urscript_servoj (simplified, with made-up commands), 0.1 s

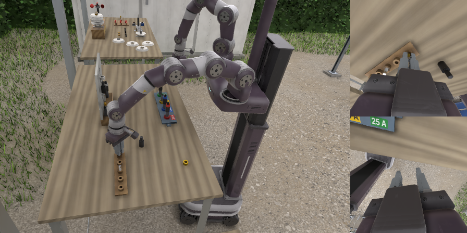R joints 31 4 51 106 2 19 -66, 300 -332 126, -1 1 -100, 55 -84 -1, 39. L joints 18 69 14 48 0 49 -53, 573 352 43, 0 0 -100, -58 -82 0, 9. Torso joints 814. Base. Camera 386 1118 815, -5 -81 -59, -100 1 8
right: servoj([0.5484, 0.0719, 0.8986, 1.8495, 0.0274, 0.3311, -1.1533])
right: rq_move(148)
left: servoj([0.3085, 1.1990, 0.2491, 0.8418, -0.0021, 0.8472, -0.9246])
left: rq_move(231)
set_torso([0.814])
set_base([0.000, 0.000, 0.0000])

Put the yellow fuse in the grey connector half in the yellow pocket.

right: servoj([0.5610, 0.0877, 0.9064, 1.8386, 0.0041, 0.3154, -1.1439])
left: rq_move(254)
set_base([0.000, 0.000, -0.0002])
